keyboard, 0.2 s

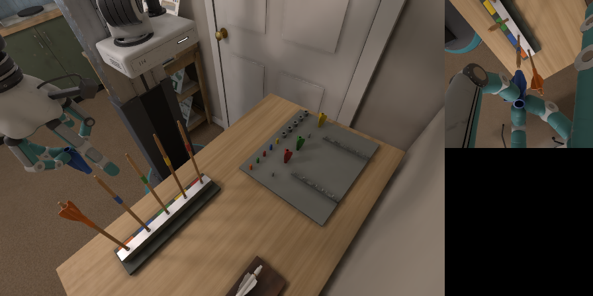R -307 287 255, 0 100 0, -69 0 -72, 9, tips 0 -12 132, 101 -33 139, 8 11 132, -8 10 132, -93 -30 144. Base. Camera 718, -9 76 64, 99 11 0

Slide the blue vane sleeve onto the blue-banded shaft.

> d2 f12 w1 k1 x9
